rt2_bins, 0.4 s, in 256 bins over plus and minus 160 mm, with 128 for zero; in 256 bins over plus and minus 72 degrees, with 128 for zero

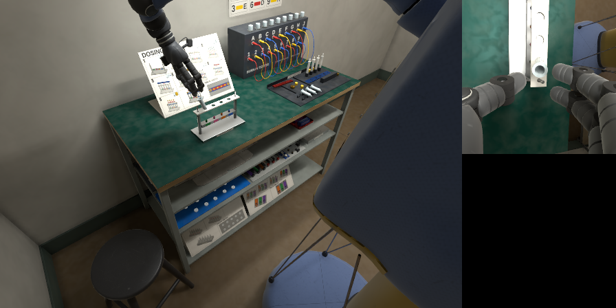R 756 86 1015, -29 -26 -92, -96 11 27, 30, tips 0 -27 176, 15 25 178, -15 25 178. Base. Camera 25 554 1474, 54 -49 -68, -67 -74 -1

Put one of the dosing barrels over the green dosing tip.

0 122 122 111 129 127 128 204 128 128 128 128 128 128 128 128 128 128 128 128
